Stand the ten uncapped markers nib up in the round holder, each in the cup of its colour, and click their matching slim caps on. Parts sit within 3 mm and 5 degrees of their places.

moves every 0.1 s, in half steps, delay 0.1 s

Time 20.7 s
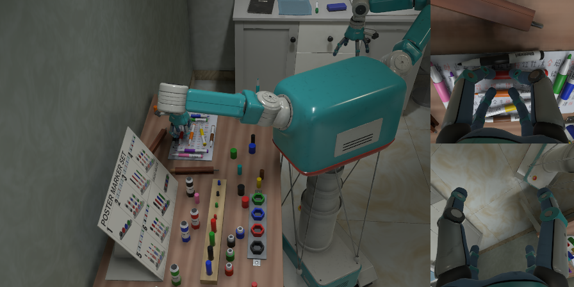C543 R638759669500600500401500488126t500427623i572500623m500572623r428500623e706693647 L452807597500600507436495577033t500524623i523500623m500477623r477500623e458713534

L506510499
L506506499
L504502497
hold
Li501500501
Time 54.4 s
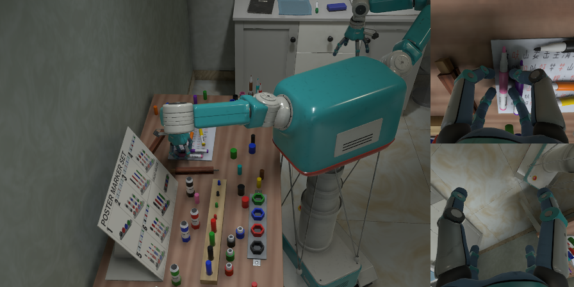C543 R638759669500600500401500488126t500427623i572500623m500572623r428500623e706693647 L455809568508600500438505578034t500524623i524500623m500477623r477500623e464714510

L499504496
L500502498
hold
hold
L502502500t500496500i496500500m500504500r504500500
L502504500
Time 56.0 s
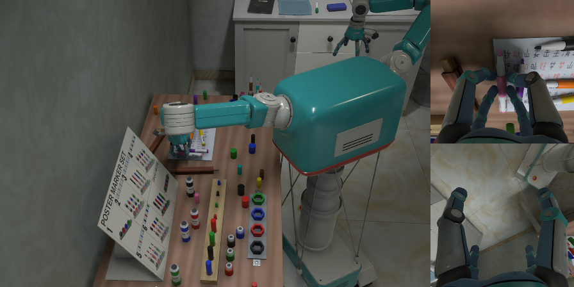C543 R638759669500600500401500488126t500427623i572500623m500572623r428500623e706693647 L455806568507600500438504579019t500516622i519500621m500483623r484500622e465714508

L516458550525524503500
L521468561533532503500
L521474563535536503500
L521476565537536503500
L522478567537534503500
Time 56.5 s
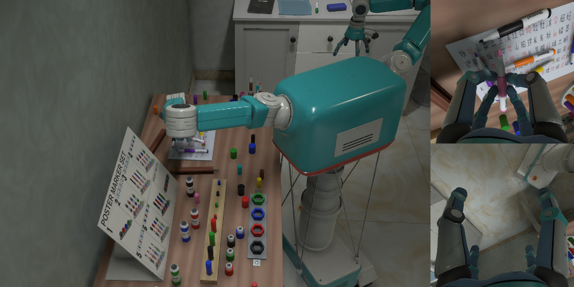C543 R638759669500600500401500488126t500427623i572500623m500572623r428500623e706693647 L459796584508597525462480590018t500515622i519500621m500484623r484500622e466713506

L521478565537534503500
L521480565537536503500
L521480565537536503500
L523480565537536503500
L527480562537536503500
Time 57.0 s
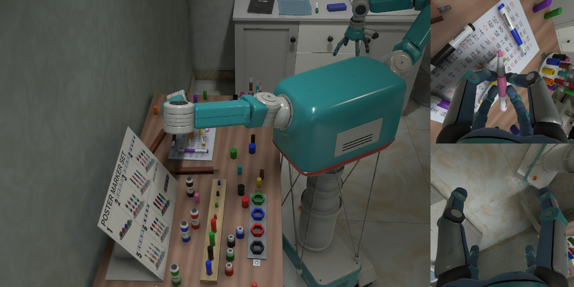C543 R638759669500600500401500488126t500427623i572500623m500572623r428500623e706693647 L465791603518583552493448585018t500515622i519500621m500484623r484500622e464713510

L531482561538536505500
L533482561538536505500
L535482560537536503500
L537482560537536503500
L540484557538536505500e484514550
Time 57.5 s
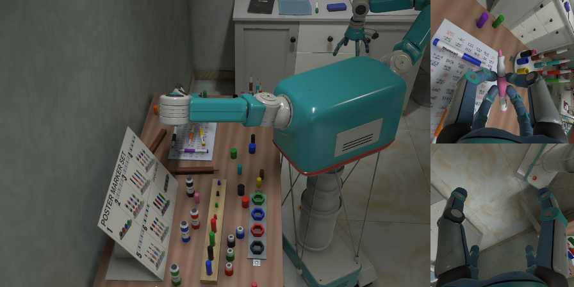C543 R638759669500600500401500488126t500427623i572500623m500572623r428500623e706693647 L474786620537563568520423560018t500515622i519500621m500484623r484500622e460714520

L544484556538536505500
L546482556538536505500
L550484553537536503500
L551486551537536503500
L553486548537536503500
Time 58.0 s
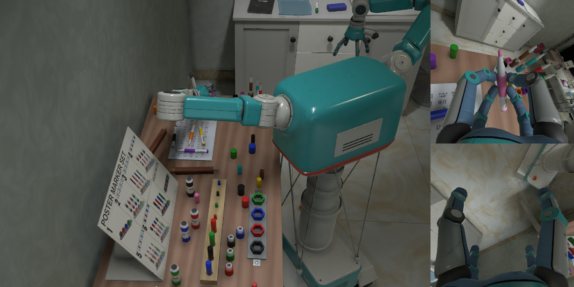C543 R638759669500600500401500488126t500427623i572500623m500572623r428500623e706693647 L487782636559540570537409521018t500515622i519500621m500484623r484500622e456721534

L555486548538536505500
L554488546538534505500
L556488546537534503500
L558488545537536503500e510544578
L556488546537536503500e517538582
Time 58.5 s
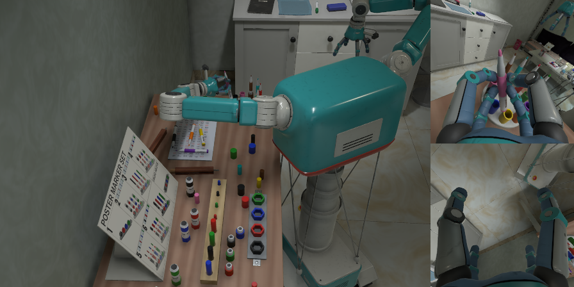C543 R638759669500600500401500488126t500427623i572500623m500572623r428500623e706693647 L504778650581518555539412472018t500515622i519500621m500484623r484500622e455737555

L557488548537534503500i490499496m500517491
L556488546535534503500
L551494539531532504500
L530502525525524503500
L510514508517514503500
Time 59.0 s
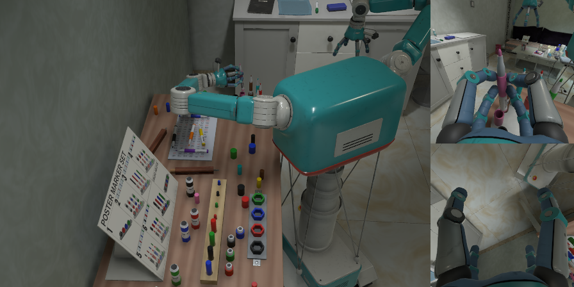C543 R638759669500600500401500488126t500427623i572500623m500572623r428500623e706693647 L518777660594507533527427437018t500515622i519500622m500484623r484500622e463746575

L500512500
L500502498502502500500
hold
hold
L501500496501500506500
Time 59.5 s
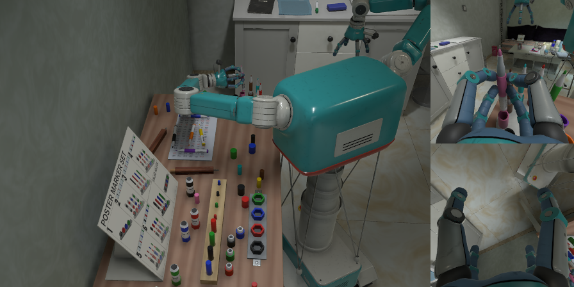C543 R638759669500600500401500488126t500427623i572500623m500572623r428500623e706693647 L518779660595506530526430434018t500515622i519500622m500484623r484500622e464748577

L503504495502500512500
L503504495503500514500
L503506495502500512500
L502516498
L502526498500500502500
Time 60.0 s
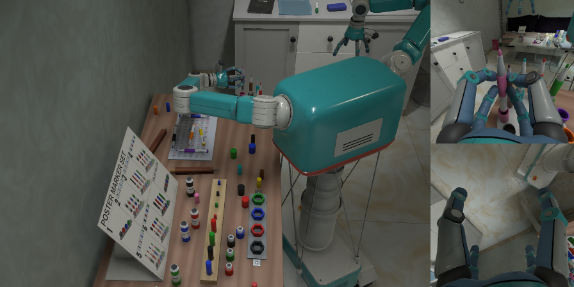C543 R638759669500600500401500488126t500427623i572500623m500572623r428500623e706693647 L518781660594515530532434432018t500515622i519500622m500484623r484500622e463746576

L502534498
L502534498
L502530498
L500520498
L502510498
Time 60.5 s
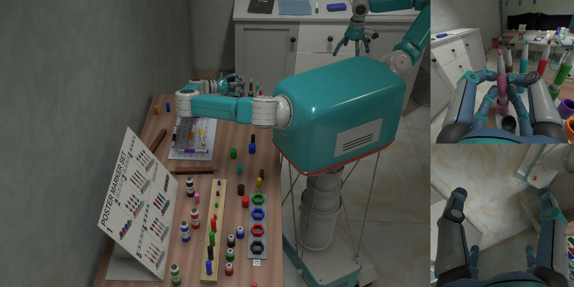C543 R638759669500600500401500488126t500427623i572500623m500572623r428500623e706693647 L518790660594515530532434432018t500515622i519500622m500484623r484500622e465752577

hold
hold
hold
L498496498t500496498i495500498m500509496r508500497
L495496497t500499500i499500500m500501500r501500500
L493494497t500502500i501500500m500499500r499500500
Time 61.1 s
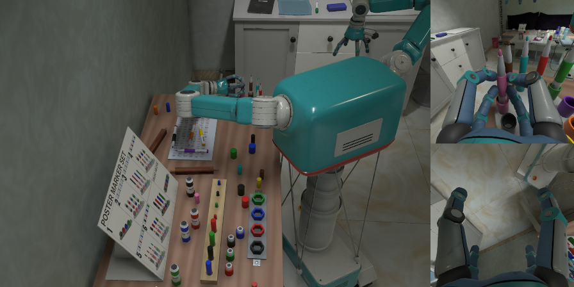C543 R638759669500600500401500488126t500427623i572500623m500572623r428500623e706693647 L518791659594515530532434432020t500516622i519500622m500483623r483500623e465753577

L489490496t500503500i503500500m500498500r497500500
L480482492t500504499i504500499m500497499r497500499
L471476486i503500500
L464480464493494506500t500503501m500496500r496500500
L455486440484488511500t500503501i500500501m500496500
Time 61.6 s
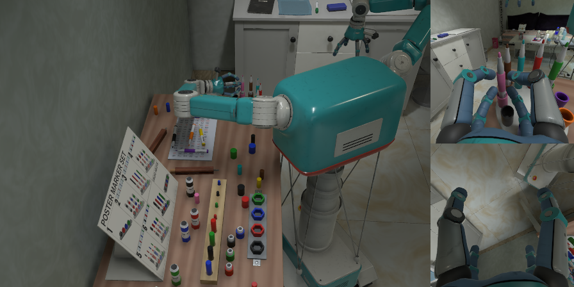C543 R638759669500600500401500488126t500427623i572500623m500572623r428500623e706693647 L512788657594516531533434433027t500520621i523500622m500480623r480500622e463751575

L449492421475482519500i500500501r497500501
L447496411468476525500t500502501
L447498411464472526500
L447498411462472526500
L447498411462474526500
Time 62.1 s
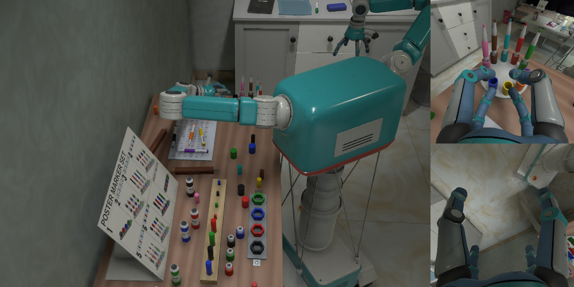C543 R638759669500600500401500488126t500427623i572500623m500572623r428500623e706693647 L498788635580543541558428462034t500524623i523500623m500476623r477500623e455734551

L447498411463474528500
L447500411463472528500
L447500411464472526500
L448502413464472526500
L448502413463472528500
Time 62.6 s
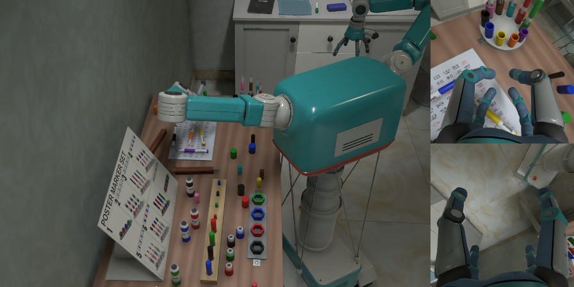C543 R638759669500600500401500488126t500427623i572500623m500572623r428500623e706693647 L483789611555574539580440504034t500524623i523500623m500476623r477500623e457717528

L448502415461472528500
L446504415460472526500
L446504413462472526500
L448504415463474528500
L455504428464474526500
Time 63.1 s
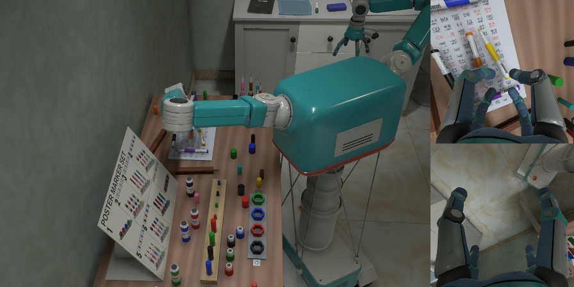C543 R638759669500600500401500488126t500427623i572500623m500572623r428500623e706693647 L468791587525595519585469543034t500524623i523500623m500476623r477500623e464712512

L464504442468476523500
L476508464477482517500
L490510482484488511500
L496506493
L500500498498500502500
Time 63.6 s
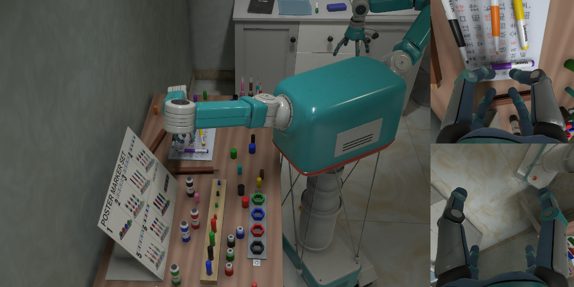C543 R638759669500600500401500488126t500427623i572500623m500572623r428500623e706693647 L460794576507600500579494561034t500524623i523500623m500476623r477500623e465712509

hold
L502498500
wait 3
L502500500
hold
hold
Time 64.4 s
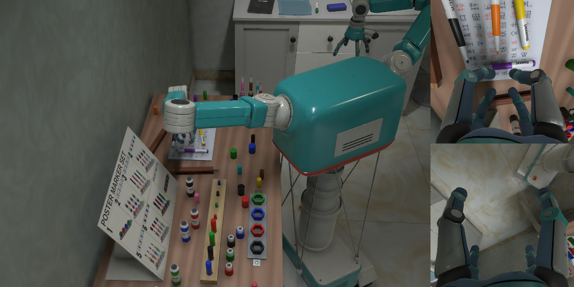C543 R638759669500600500401500488126t500427623i572500623m500572623r428500623e706693647 L460794576507600500579495561034t500524623i523500623m500476623r477500623e465712509

hold
L500516498500496500500
L500534498500494500500
L498546498498492500500
L498550500500492500500
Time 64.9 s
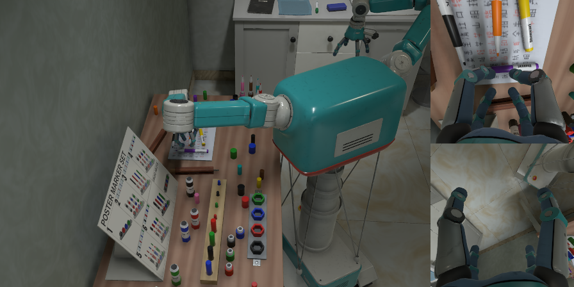C543 R638759669500600500401500488126t500427623i572500623m500572623r428500623e706693647 L460799576507600500577495563034t500524623i523500623m500476623r477500623e464713511

L500548500
L500540498500498500500
L500524500
L500510500
hold
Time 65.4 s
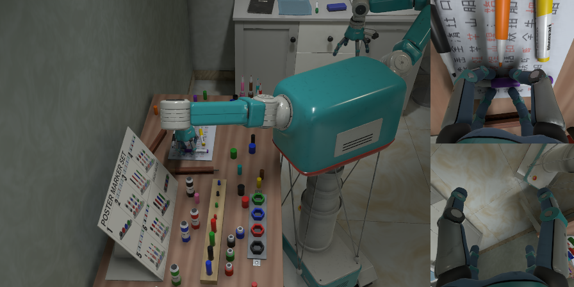C543 R638759669500600500401500488126t500427623i572500623m500572623r428500623e706693647 L460810576507600499575495566034t500524623i523500623m500476623r477500623e461715516

Li501500501
hold
Lm500500501
Lt500495500i497500501m500503501r504500500
L500502498i496500500m500504500r505500500
L502506498t500494500i495500500m500505500r505500500
L502506498t500495500i495500500m500505500r505500500
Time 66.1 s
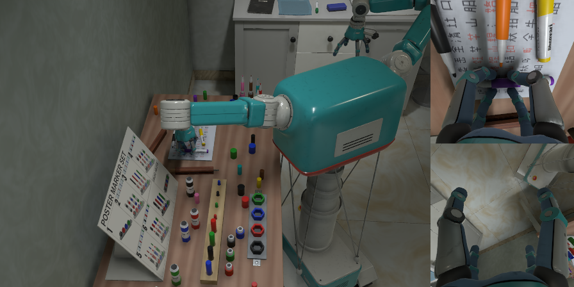C543 R638759669500600500401500488126t500427623i572500623m500572623r428500623e706693647 L460810576506600500575495566026t500519623i520500623m500479623r481500623e461716516

Lt500498500i495500500m500505500r501500500
Lt500500499i495500500m500505500
Lt500495498i496500499m500504499r506500498
L504504499t500491496i491500496m500509496r513500495
L504500499t500487494i485500492m500515492r518500491
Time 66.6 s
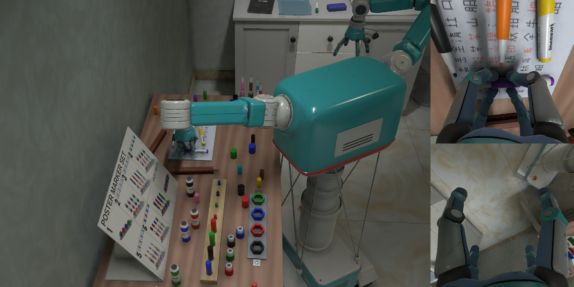C543 R638759669500600500401500488126t500427623i572500623m500572623r428500623e706693647 L460810576506600500575496566022t500517623i517500623m500481623r482500624e461716516

L502484500t500488494i485500492m500516492r518500491
L502466500500498498500r517500491
L507456503494492499500
L512456510484486499500m500514493
L520464520473476497500
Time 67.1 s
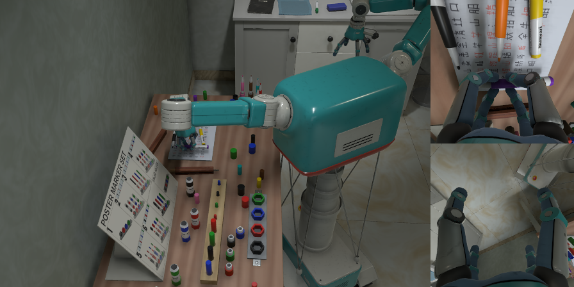C543 R638759669500600500401500488126t500427623i572500623m500572623r428500623e706693647 L461803576507600496573497569020t500516623i516500622m500483622r483500623e462714515

L528470529467466497500
L531476532462462495500
L533478532460462496500
L535480530460462496500
L535480530462462495500
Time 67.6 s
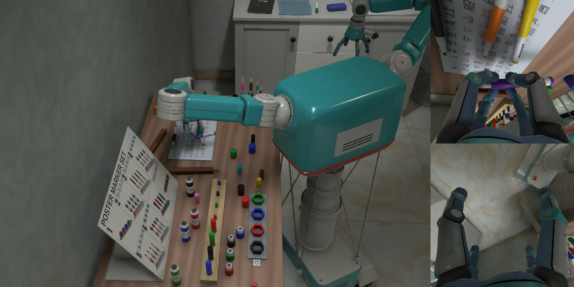C543 R638759669500600500401500488126t500427623i572500623m500572623r428500623e706693647 L469796583517593468548521585020t500516623i516500622m500483622r483500623e457718532

L533480530462464495500e498510578
L533482532460464496500
L535482532461462498500
L535484530463462497500
L534482528462462495500
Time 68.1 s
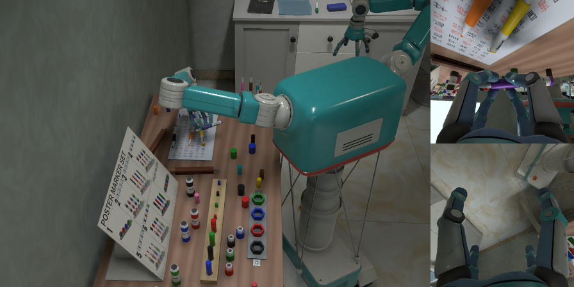C543 R638759669500600500401500488126t500427623i572500623m500572623r428500623e706693647 L479791592536576446519551584020t500516623i516500622m500483622r483500623e456722552

L534484528462462495500
L535484530462462495500
L535484530462462495500
L534486528460462496500
L534486528460462496500
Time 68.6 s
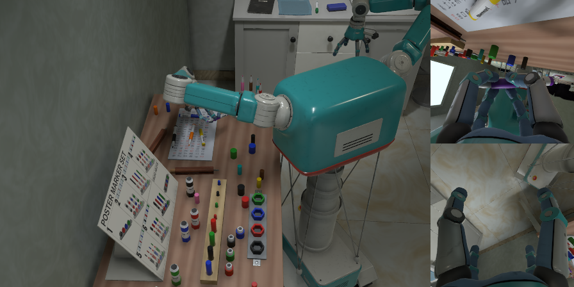C543 R638759669500600500401500488126t500427623i572500623m500572623r428500623e706693647 L489787600560553440495578563020t500516623i516500622m500483622r483500623e458727565

L534486528462464495500
L534486528462464495500
L536486527462462495500
L536486527463462497500
L536488527463462497500
